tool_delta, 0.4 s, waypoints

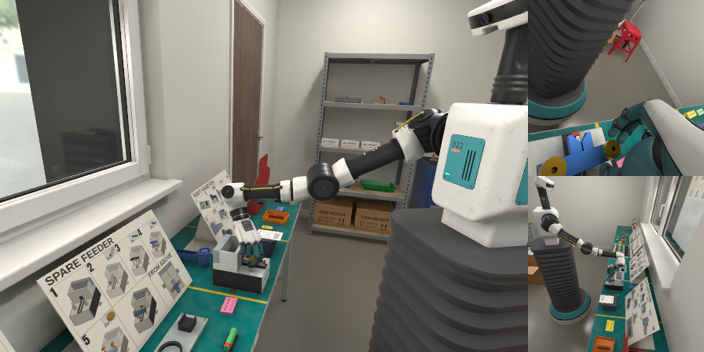R -20 551 891, 0 100 0, 54 0 -84, 33, tips 15 23 124, 24 71 125, 6 71 125, -10 40 66, -21 40 59. Base. Camera 1424, 1 27 96, 100 -4 0

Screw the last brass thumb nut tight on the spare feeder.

R500500500500500500470t500510500i500491499m500492499l500500500 B500500500
